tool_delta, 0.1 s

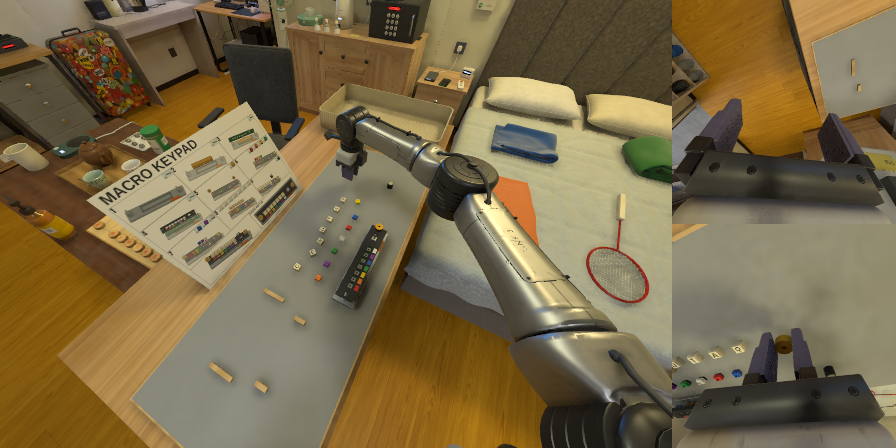R 47 507 575, 0 100 0, 57 0 82, 21. L -449 233 -108, 0 100 0, 87 0 50, 94. Base. Head -30 54. Camera 571, 0 81 58, 100 0 0

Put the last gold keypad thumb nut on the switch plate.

R492486479500500467492 L500500500 B500500500 E501500
